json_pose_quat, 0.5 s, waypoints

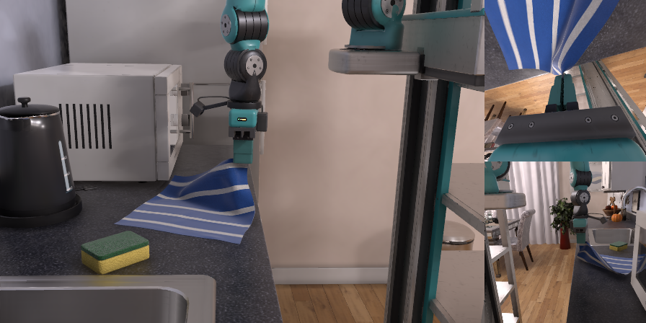R 521 44 121, 1 0 -100, -12 -99 0, 2. Camera 566 1057 369, -4 -97 -25, -100 4 1
{"arm": {"position": [0.521, 0.044, 0.121], "rotation": [0.000, 0.998, -0.061, 0.004], "gripper": 0.002}}

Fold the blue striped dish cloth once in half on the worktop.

{"arm": {"position": [0.523, 0.068, 0.125], "rotation": [-0.002, 0.998, -0.063, 0.001], "gripper": 0.000}}
